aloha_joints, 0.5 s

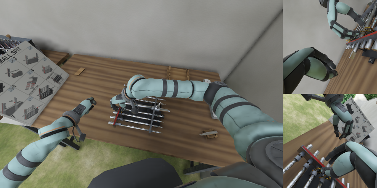R joints 58 39 -62 110 75 -68 33, 421 2 123, 1 1 -100, 44 90 1, 18, tips 12 24 105, 17 55 106, 3 55 105. L joints 15 43 -33 124 19 -41 29, 467 124 137, 60 -16 -79, -57 61 -55, 3, tips 13 -31 104, 18 -47 105, 3 -47 105. Torso joints 291. Base. Camera 110 -20 614, 60 -17 -78, -25 -97 2
[0.269, 0.751, -0.579, 2.156, 0.330, -0.719, 0.509, 0.04, 0.013, -0.031, 0.104, 0.018, -0.047, 0.105, 0.003, -0.047, 0.105, 1.011, 0.685, -1.079, 1.924, 1.306, -1.187, 0.581, 0.22, 0.012, 0.024, 0.105, 0.017, 0.055, 0.106, 0.003, 0.055, 0.105, 0.291, 0.000, 0.000, 0.000]

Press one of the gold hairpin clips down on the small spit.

[0.268, 0.752, -0.579, 2.157, 0.330, -0.718, 0.509, 0.05, 0.013, -0.031, 0.105, 0.018, -0.047, 0.105, 0.003, -0.048, 0.105, 1.091, 0.634, -1.123, 1.852, 1.390, -1.278, 0.620, 0.22, 0.012, 0.024, 0.105, 0.017, 0.055, 0.106, 0.003, 0.055, 0.105, 0.291, 0.000, 0.000, 0.000]
